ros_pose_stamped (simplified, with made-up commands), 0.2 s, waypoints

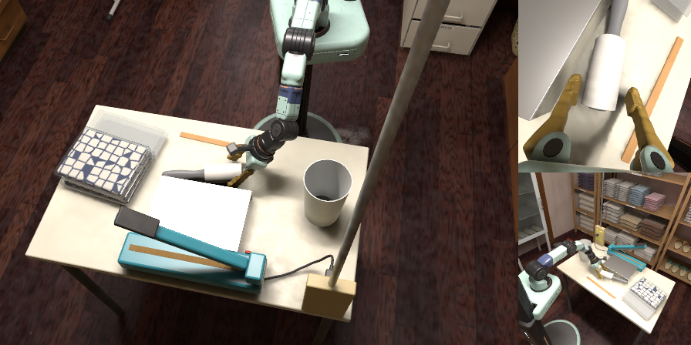R 412 -257 773, -5 -59 -80, -100 8 1, 71. Camera 1075 -244 1891, -50 4 -87, 12 99 -2
pose: {position: {x: 0.4125, y: -0.2568, z: 0.7728}, orientation: {x: 0.644, y: -0.698, z: 0.210, w: 0.232}}
gripper: {position: 0.0710}

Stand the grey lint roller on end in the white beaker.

pose: {position: {x: 0.4123, y: -0.2587, z: 0.7657}, orientation: {x: 0.645, y: -0.698, z: 0.211, w: 0.231}}
